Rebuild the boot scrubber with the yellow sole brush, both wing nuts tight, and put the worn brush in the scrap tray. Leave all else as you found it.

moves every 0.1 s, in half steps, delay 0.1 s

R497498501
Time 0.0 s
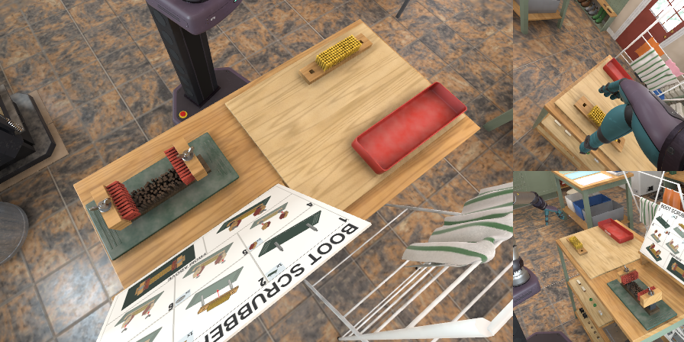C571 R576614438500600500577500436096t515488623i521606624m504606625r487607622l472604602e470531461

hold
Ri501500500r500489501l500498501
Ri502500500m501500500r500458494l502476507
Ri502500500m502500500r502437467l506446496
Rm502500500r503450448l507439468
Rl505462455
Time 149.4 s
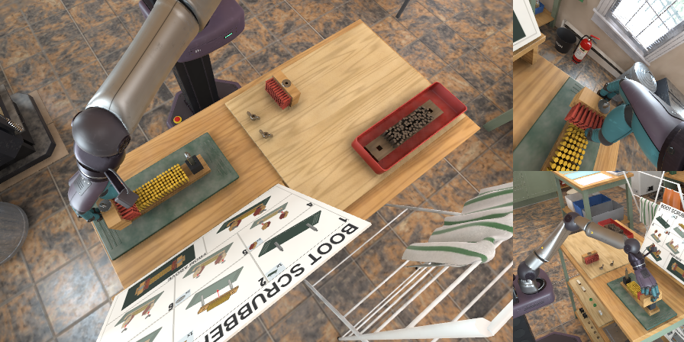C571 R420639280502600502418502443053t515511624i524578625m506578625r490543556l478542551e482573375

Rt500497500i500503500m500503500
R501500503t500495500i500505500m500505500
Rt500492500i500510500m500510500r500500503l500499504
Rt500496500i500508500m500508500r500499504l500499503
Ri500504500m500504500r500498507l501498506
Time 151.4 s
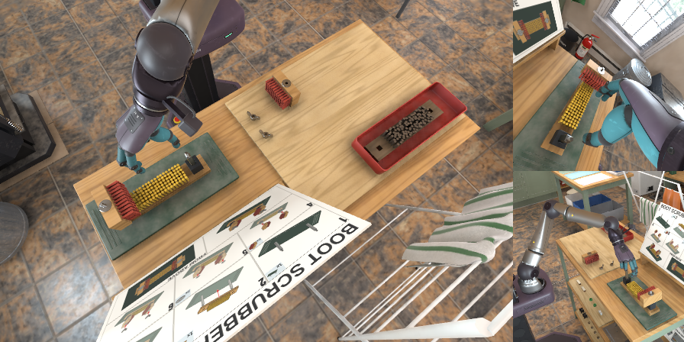C571 R451624308502600501418502443075t515502625i524592626m506592625r490541566l479539559e501561409

R604506590
R604508590502500501500
R601512591e540520604
R600516588e537526602
R600522588500500500500e533530600
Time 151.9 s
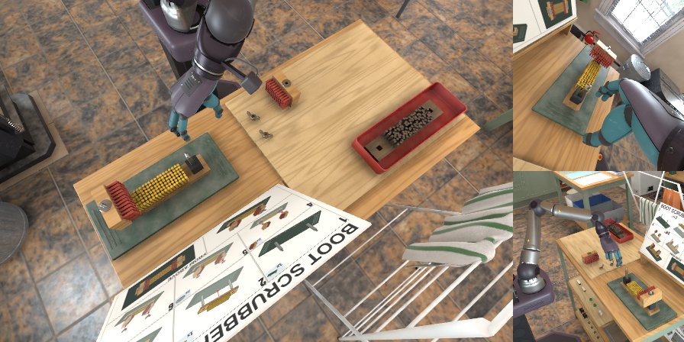C571 R472626326501600501418501443075t515502625i524592626m506592625r490541566l479539559e507562428

R600526588e526530597
R600528588e520532594
R600528588e515534591
R599528587502500501500e511536586
R599528587
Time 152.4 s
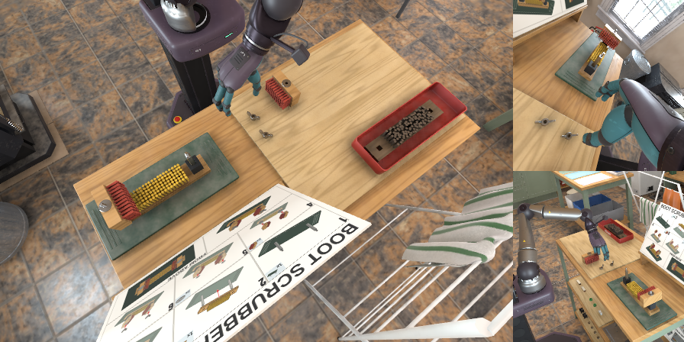C571 R494631346501600500418501443075t515502625i524592626m506592625r490541566l479539559e513569450

R600528588500500500500
R600528585500500500500
R591526580
R579526570
R556532550
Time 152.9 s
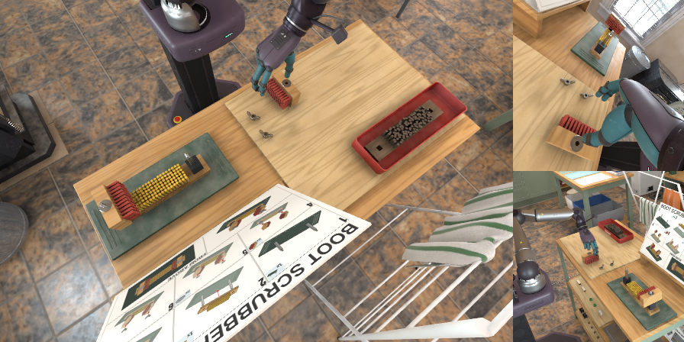C571 R515638364500600499418499443075t515502625i524592626m506592625r490541566l479539559e514577467

R533534531
R513526513
hold
hold
hold
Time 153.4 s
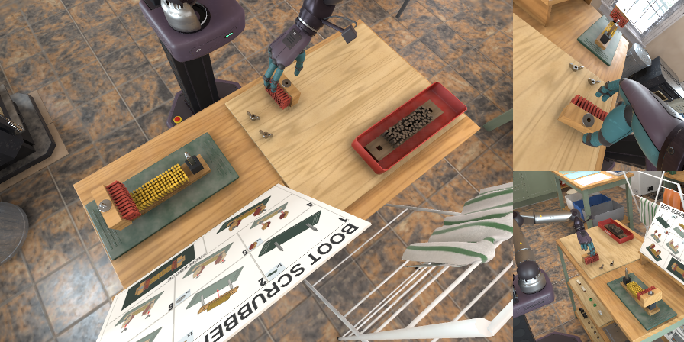C571 R521643370500600500418500443075t515502625i524592626m506592625r490541566l479539559e514581471

hold
hold
R496498500
R494498498
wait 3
R498520499
R498542499
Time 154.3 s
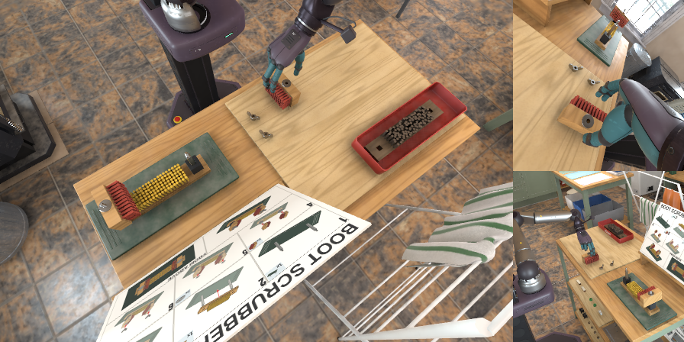C571 R521643370500600500418500443075t515502625i524592626m506592625r490541566l479539559e514580471

R498556499
R497552501t500504500i500496500m500495500
R497536501
R497520501t500504500m500495500
R497508501t500504500i500496500m500495500
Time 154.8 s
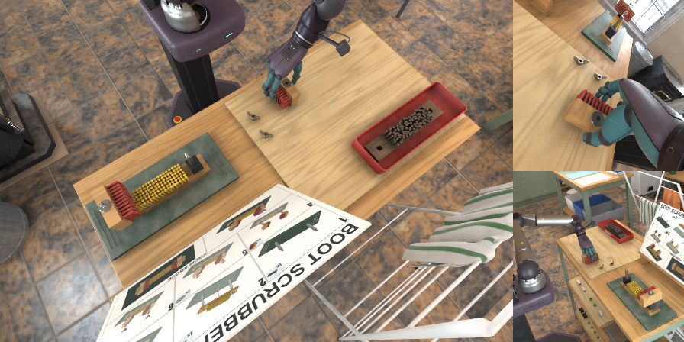C571 R521653369500600500418500443069t515505625i524589626m506588625r490541566l479539559e516584471

Rt500504500m500495500
Rt500504500i500496500m500495500
Rt500504500i500496500m500495500
Rt500504500i500496500m500500499
Rt500504500i500495500m500501500
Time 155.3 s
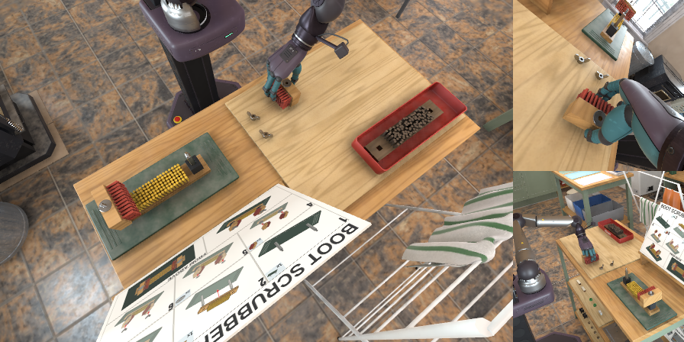C571 R521654369500600500418500443058t515510625i524584626m506582626r490541566l479539559e517585471

Rt500499500i500495500
Rt500504500i500498500m500497500
Rt501516498i499493499m500491498r500500498l500500498
Rt502528495i499489498m500487497r500500497
Rt502530494i498487498m500487497l500500497
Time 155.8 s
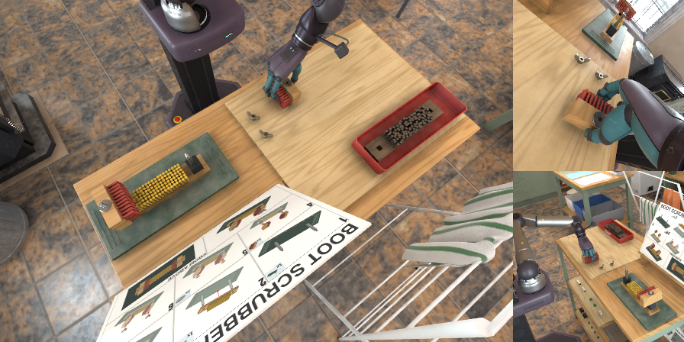C571 R521654369500600500418500443054t515512625i524581626m506581625r490541566l479540559e517585471

Rt502530494i499484498m499485497r500500497
Rr500500497l501501498
Rr500500497l501501498
Rr500500497l500501498
R497494501
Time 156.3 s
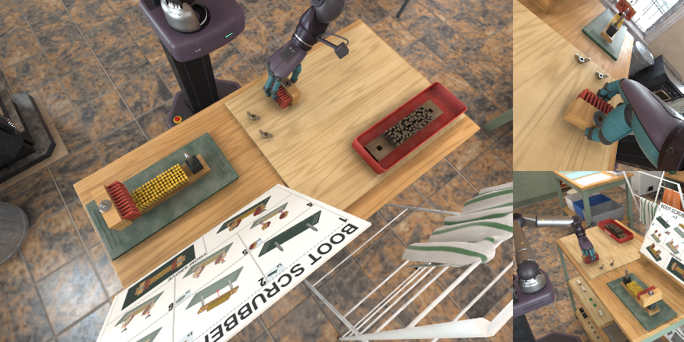C571 R521654369500600500418500443052t515513624i524580625m506580625r490541560l479540555e517585471

R496478500r500501497l500500498
R492458495
R479446482t502531493l500501498
R459442464r499501498e497478479
R437446443e500474462
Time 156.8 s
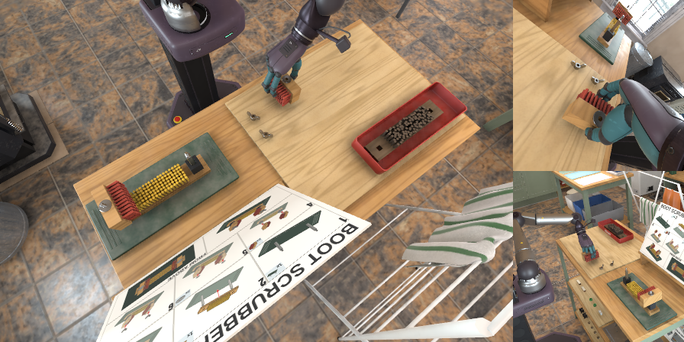C571 R519647368500600500418500443052t515513624i524580626m506580625r490541557l478541552e515582470

R422450429
R413454420
R412454419
R410454418
R411454417
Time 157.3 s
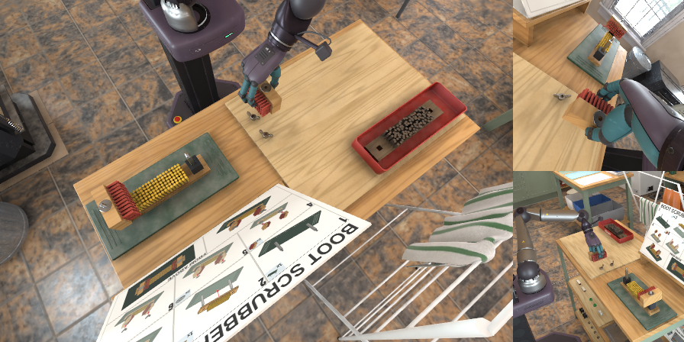C571 R503637352500600501418500443052t515513624i524580626m506580625r490542556l478542551e515575459

R410454418
R412454419
R412454419
R413454418
R411456417
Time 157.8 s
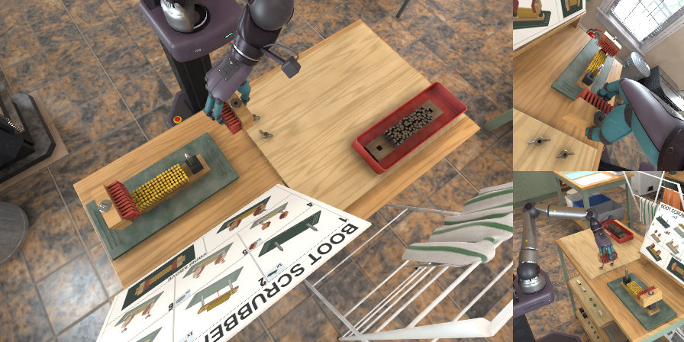C571 R484627333500600500418500443052t515513624i524580626m506580625r490542556l478542551e513567441

R410458418
R408464417
R408470417
R415478424e473498416
R428488437
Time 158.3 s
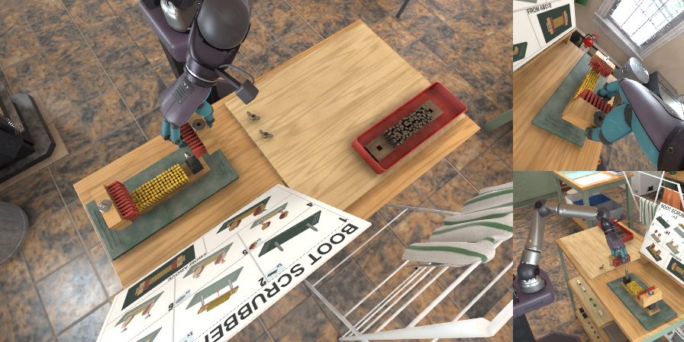C571 R465619314500600501418500443052t515513624i524580626m506580625r490542556l478542551e506562421

R452502457
R471514474
R486514489
R494508498
hold
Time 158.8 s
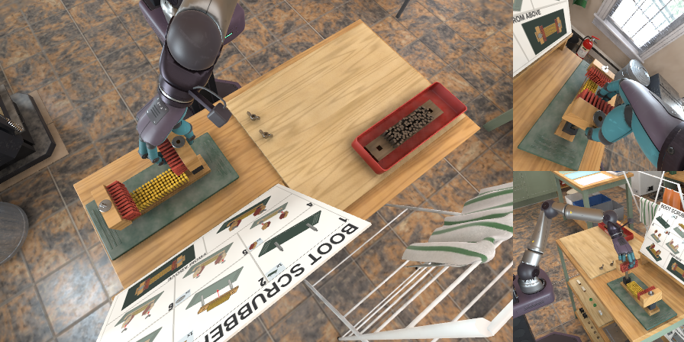C571 R457621306500600500418500443052t515513624i524580626m506580625r490542556l478542551e503563410

hold
hold
hold
R497504501499498502500
R497508501
R499512502
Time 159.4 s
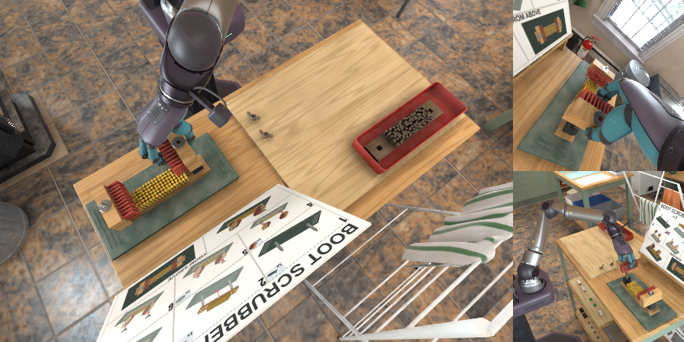C571 R457621307500600500418499442052t515513624i524580626m506580625r490542556l478542551e503563410

R499512502
R499512502
R497512501
R497512501
R497512501502500501500
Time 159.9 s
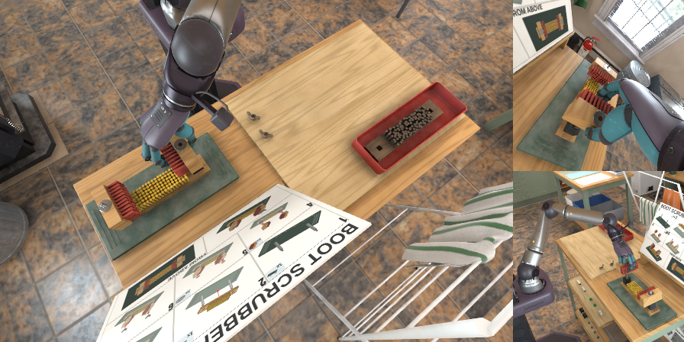C571 R457624307499600500419499442052t515513624i524580626m506580625r490542556l478542551e504564410

R499512502
R499512502
R499514502
R497514501
R497512501
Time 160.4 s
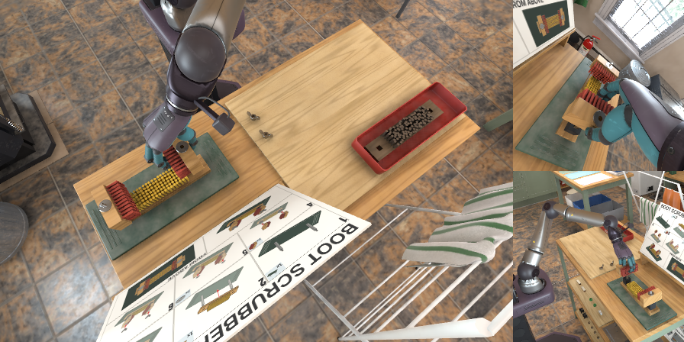C571 R457628307499600500419499442052t515513624i524580626m506580625r490542556l478542551e505565409

hold
hold
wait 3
R499510502
R499522502
R499532502
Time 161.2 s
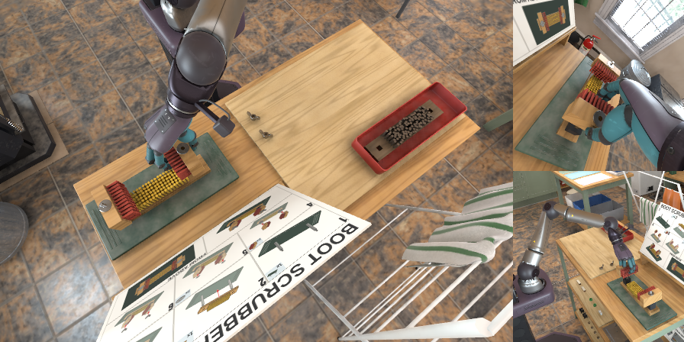C571 R457629307499600500419499442052t515513624i524580626m506580625r490542556l478542551e505565409

R496532502
R497526501
R499520502
R499520502
R499522502
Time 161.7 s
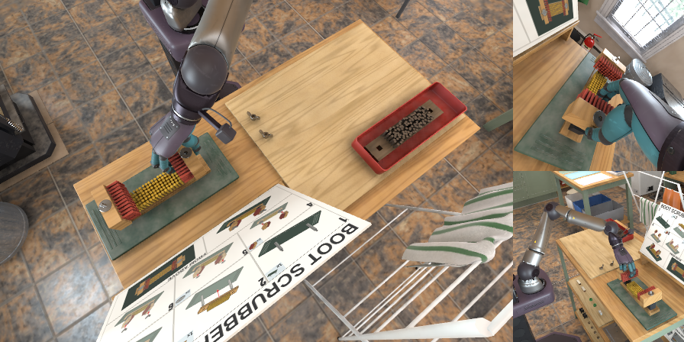C571 R457636307499600500419499442052t515513624i524580626m506580625r490542556l478542551e507567407

R497518501
R497510501t501523496i498488498m500488497r500501500
R497504501t500508499i499496499m500496499
Rt500499500i500501500m500501500r500499500
R499500502t500497500i501503500m500503500r500499500
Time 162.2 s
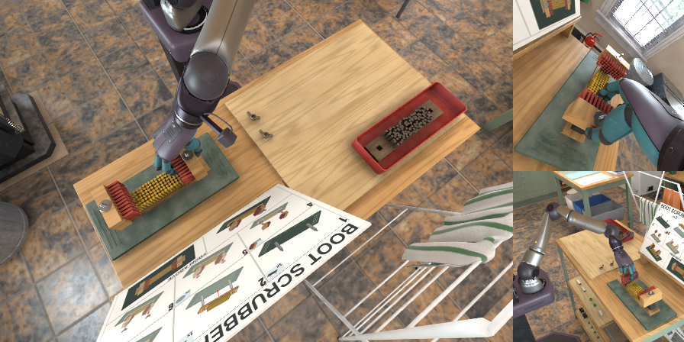C571 R457639307499600500419499442053t515513624i523581625m506580625r490543556l478542551e507568407

Rt500496500i501505500m500505500
Rt500491500i500510500m500510500r500500503l501498502
R497500501t500494500i500506500m500506500r500499504l500499503
Rt500497500i499502500m500502500r500499507l500498506
hold
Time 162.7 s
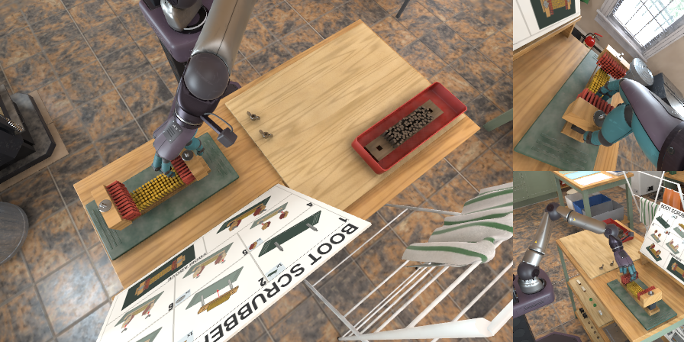C571 R457639307499600500419499442071t515504624i524590625m506590625r490541559l478540553e507568407

Rr500500504l500500503
R499486502r500500502l501500502
R499466502t500501500r500500502
R499442502
R499426502r500500501l500500501
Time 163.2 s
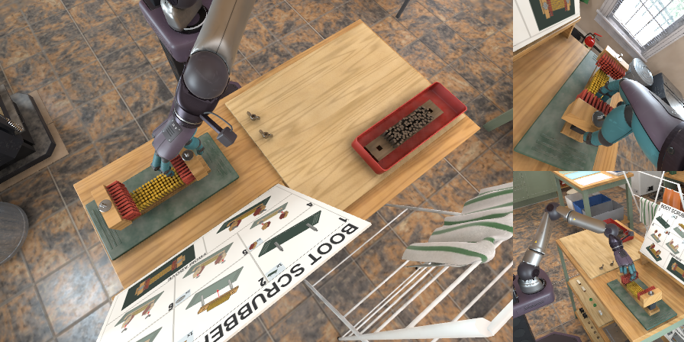C571 R457638307499600500419499442070t515504624i523589625m506589625r490540565l479539559e507568407

R509426508500496500500t500511500i500488500m500488500
R525440516500492500500t500512500
R553464532500484500500t500511500i500489500m500488500e506482554
R579488544500476500500t500510500i500489500m500493500e511486571
R600510555501472498500t500509500i500495500m500494500e514488585
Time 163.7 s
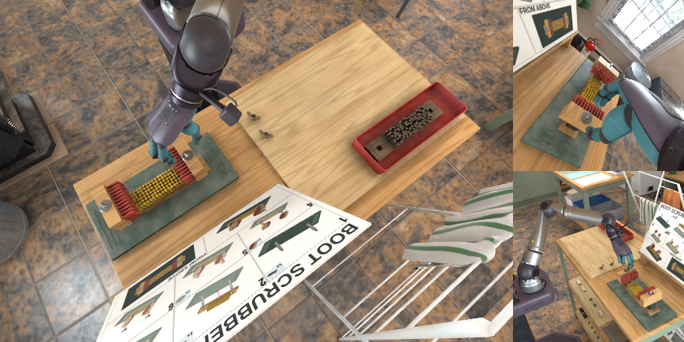C571 R461624309499600500421499439047t515516625i523577626m506577626r490540566l478539560e505563414

R611526560499468497500t500503500i500495500m500495500e510492587
R610540561499468497500t500503500
R607554559501468498500t500505499i500495499m500496499l500500499
R602562556501470498500t500501500i500499500m500499500l501500500
R600568555500472500500t500501500
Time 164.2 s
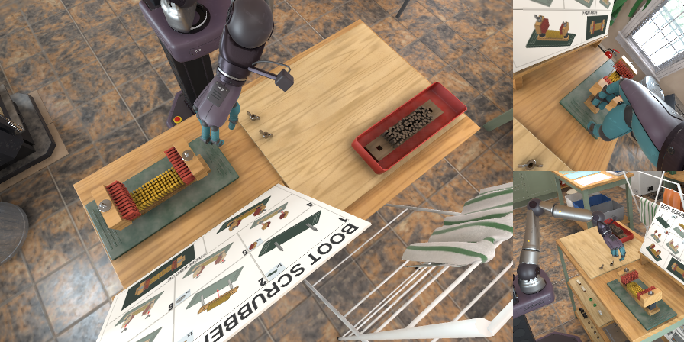C571 R485630322500600500437499422030t515524624i523569625m506569625r490540566l478539559e507561432

R596568554500472500500t500499500
R591566551500474500500
R571562541501478498500
R547556528501486498500
R522542514
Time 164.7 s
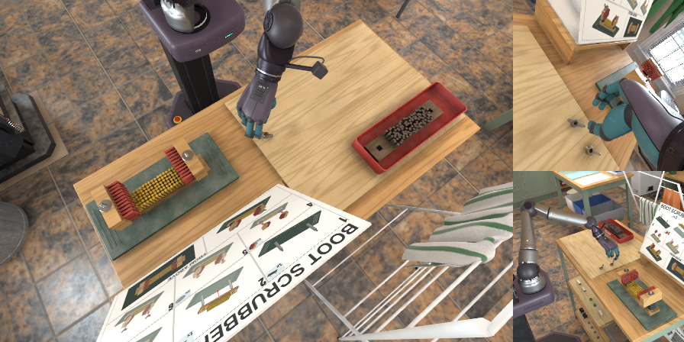C571 R505645333499600500454499411030t515525624i523569626m506569626r490540566l479539559e510564443

R506524506
hold
R497500501
hold
hold
R498514499498498499500
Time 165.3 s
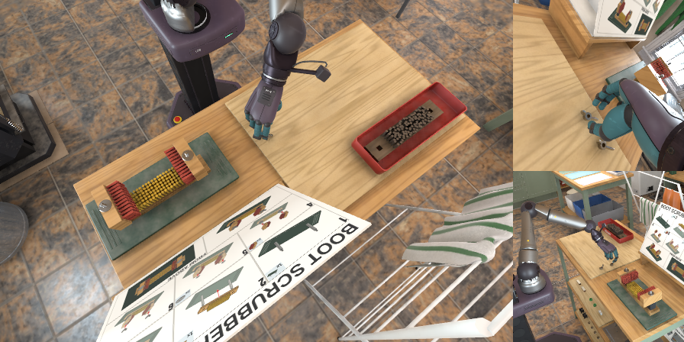C571 R508650335500600500457500410030t515525624i523569626m506569626r490540566l479539559e511566443

R498530499498496499500
R497540498
R497538498t500504500i500494500m500494500
R496526500
R497516501t500504501i500494500m500494500
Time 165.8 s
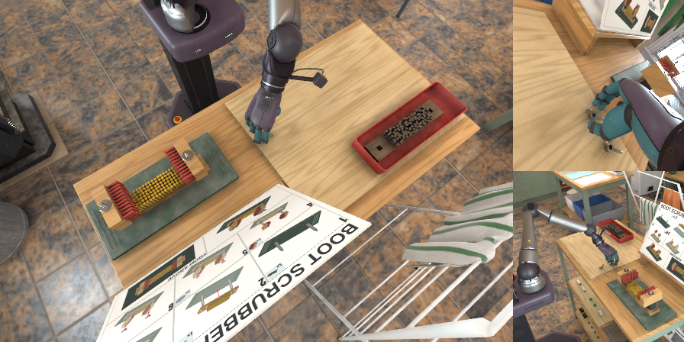C571 R508657334500600499458499409025t515526624i524566626m506566626r490540566l479539559e513567441

Rt500504501i500494500m500494500
Rt500504500i500494500m500494500
Rt500506500i500494500m500494500
Rt500507500i500494500m500494500
Rt500501499m500499499
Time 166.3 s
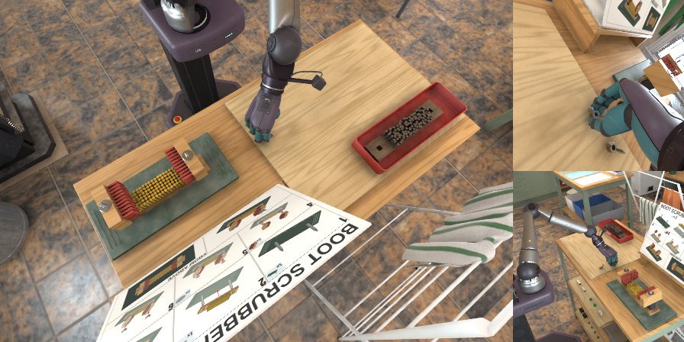C571 R508658334500600499458499409011t515532625i524558626m506558626r490540566l479539559e513568441

Rt500507497i499497498m500496497
Rt501513495i499495497m500494496r500500497l500500498
Ri499496498m500495498
Rt501512497r500500497l501500497
Rt501511497m499494498r500500497
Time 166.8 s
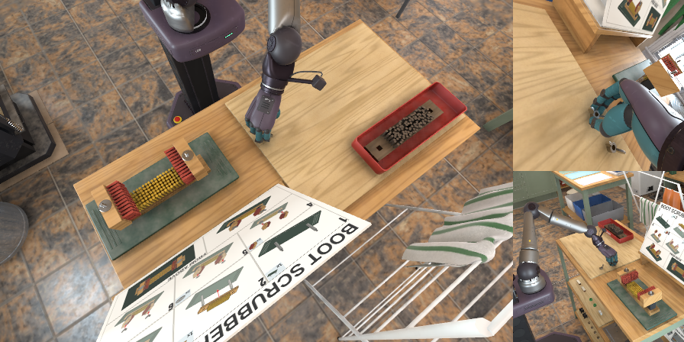C571 R508658334500600499458499409009t515533624i524556625m507558626r490540563l479539558e513568441

Rr500500497l501500498
R497496501r500500497l500500498
R496478500500498500500
R491456496500496500500t500510497m500494497r500501497l500500498
R471436486500490500500
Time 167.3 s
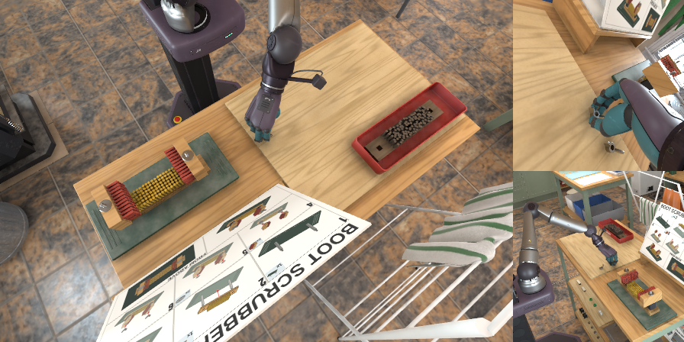C571 R508656334500600499459499409009t516533624i524556626m506558626r490540560l479539554e513567441

R449430472500482500500r500501498l500501498
R423428457500474500500
R408430448500468500500r499501498
R399430442498466499500
R396432440498464499500i499495498r500501499l500501499
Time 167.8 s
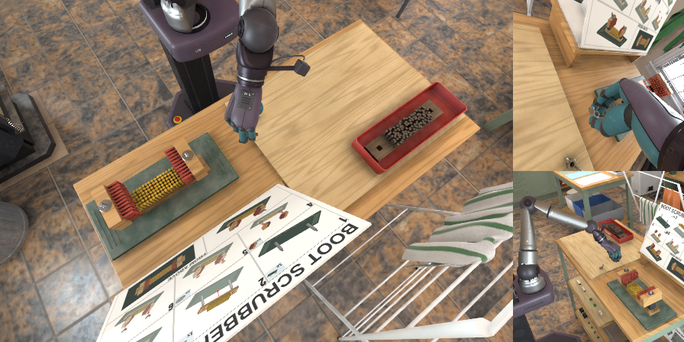C571 R495642326500600500475500403009t516533624i524556626m506557626r490541557l479540552e499554435

R396434440498464499500
R395434442498462499500r500502499l500501499e383456449
R396440440498462499500t500511497e401472451
R393448441497462501500t500510497e418484447
R390462439497462501500t500512497m500493497e430494438
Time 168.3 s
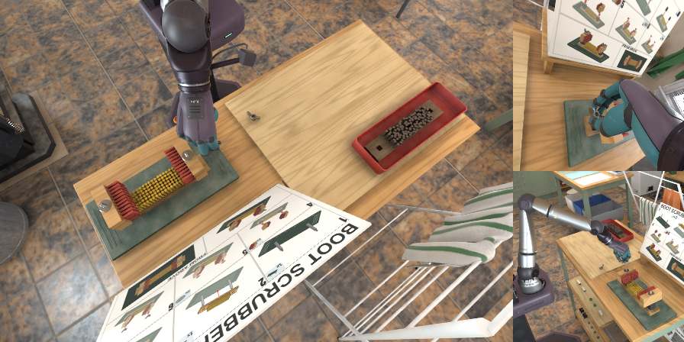C571 R473628313501600499502499400008t516533624i524555625m506557626r490543556l478542551e473542423

R386474436496460500500t500514496i498494498m500492496e444504428
R385484435497460498500
R383490434498458499500
R381492433497458501500
R380494432497458501500
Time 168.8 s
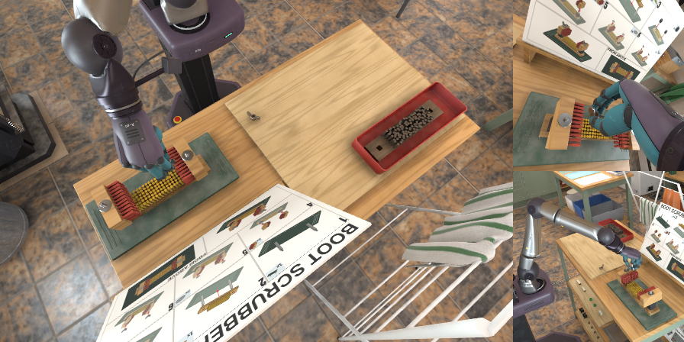C571 R450623298501600499532498405008t516533624i523555625m506557625r490543556l478542551e461543406

R378496434497458498500
R380496435498458499500
R390496439498460499500
R403496447498466499500
R428506463498476499500
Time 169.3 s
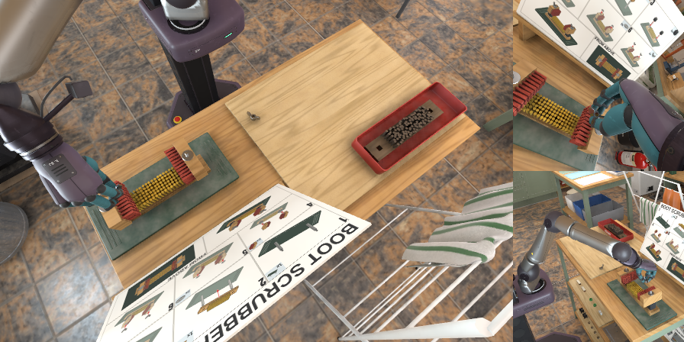C571 R425623283502600498560497420008t516533624i523555625m506557625r490543556l478542551e446555383

R455516478498484499500
R480518490
Rt499510497i499496499m499494498
hold
Rm500494497
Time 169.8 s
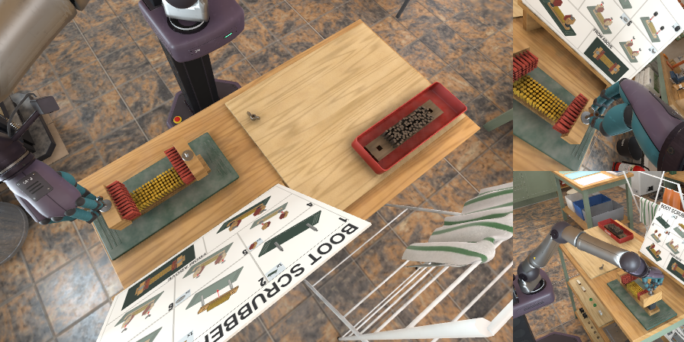C571 R417625278503600498567496426009t515533624i523556626m506558626r490543556l478542551e436563374

Rt500510497
hold
hold
R501498506
R503498507
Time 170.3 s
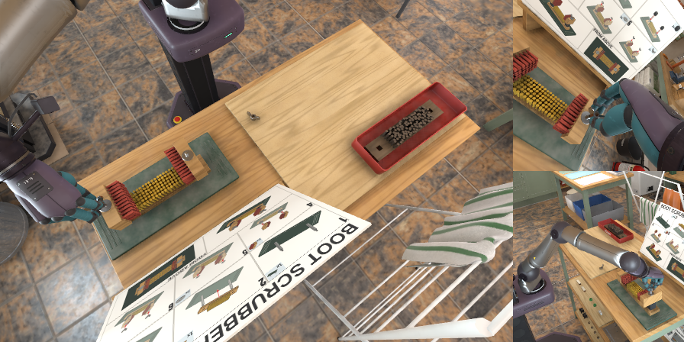C571 R417625278503600498567496426009t515533624i523556626m507558626r490543556l478542551e436563374

hold
hold
hold
R502504504
R502510504
R502516504
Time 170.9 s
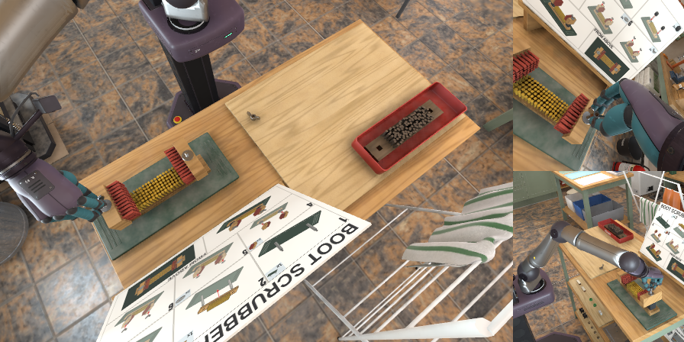C571 R417626279503600498567496426009t515533624i523556626m507558626r490543556l478542551e437563375

R501516503e504506493
Re504506493
hold
hold
hold
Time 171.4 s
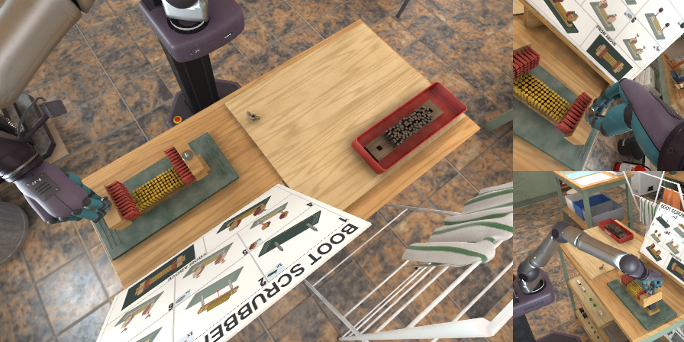C571 R417629279503600498567496426009t515533624i523556626m507558626r490543556l478542551e437564374

hold
R501502503
R501506503t501508498i500497499m499495498
R501508503t500503499i500499499m500498499
Rt500499500i500501500m500501500
R501502503498498499500t500497500i500503500m501503500
Rt500495500i500505500m500505500
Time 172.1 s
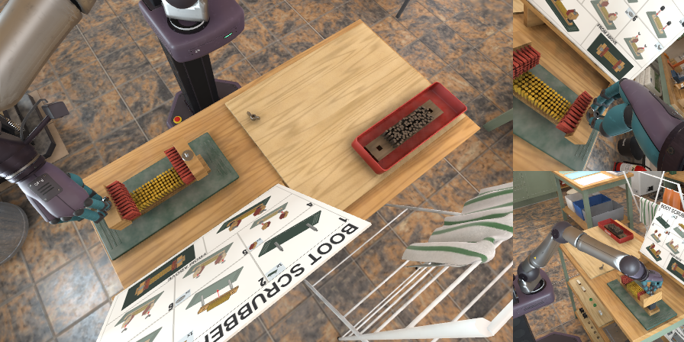C571 R417630279503600498567496426011t515531625i524556626m506559626r490543556l478542551e437564374

Rt500491500i499513500m500510500r500498504l500498504
Rt500495500i500510500m500508500r500499503l500499503
Rt500498500i500506500m500504500r500498507l501498506
R501494503t500501500r500499504l501500503
R501476503r500500504l500500503
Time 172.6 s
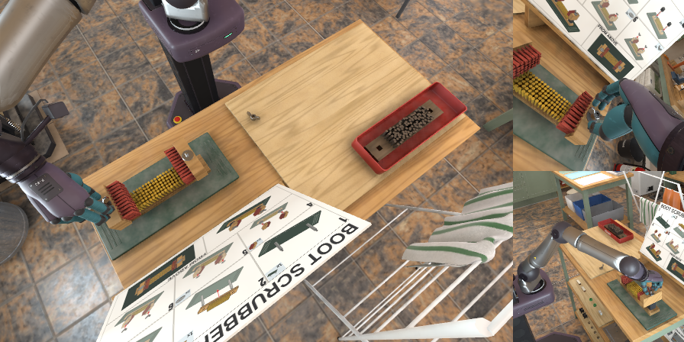C571 R417630279503600497568496426029t515525625i524568625m507568626r490541561l478540556e437564374

R502456504t500499500i500501500m500501500r500500502l500500502
R508442510500504500500t500499500r500500502
R519442519500508500500
R541458536502518501500r500500502l501500501
R564480553502526501500r500499501
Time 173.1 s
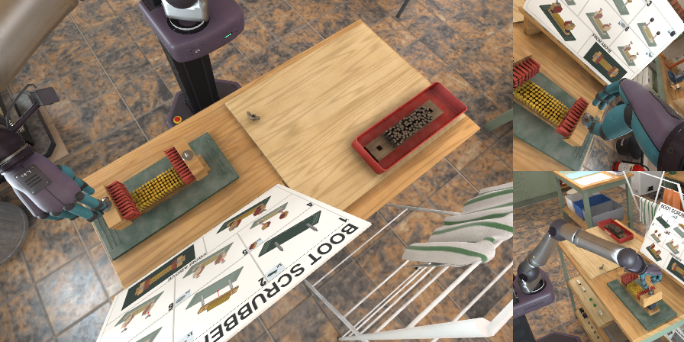C571 R419621281503600497565496424030t515524625i524569625m507569626r490541565l478539559e438561376

R583498570502534501500r500499501
R593506581500538500500e578430607
R599510587502542501500
R600510588502542501500
R601510586502542501500
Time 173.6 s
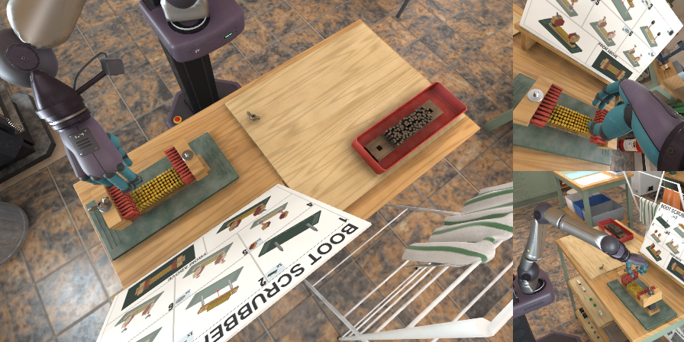C571 R438621296502600498543497410030t515524625i524569625m507569626r490540566l479539559e453547396

R598510584502542501500
R596512580502540501500
R592512578502538501500
R588516573502536501500
R583520570500536500500
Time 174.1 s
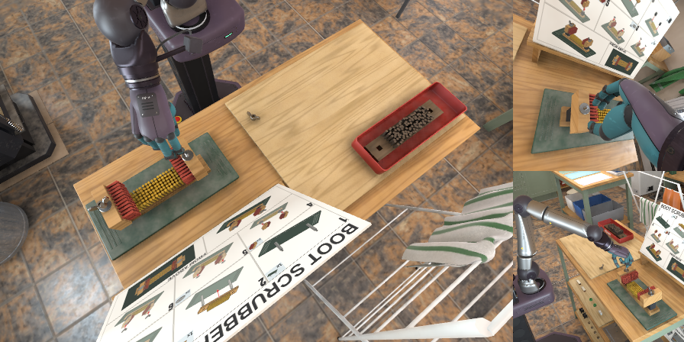C571 R458624314501600498513498401030t515524625i524569625m507569626r490540566l479539559e458539421

R581526566502534501500
R579534565503534499500e520500543
R581540566503534499500e540504538
R585548571502536501500e566510538
R588552573500538500500e588518545
